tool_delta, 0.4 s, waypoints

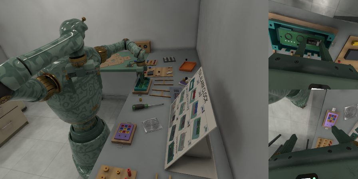R -253 323 593, -1 100 1, 98 1 19, 110. L -3 554 1061, 1 100 0, 25 0 97, 41. Base. Camera 1404, -6 51 86, 99 12 0

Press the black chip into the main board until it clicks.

R500500500 L500500496 B500500500
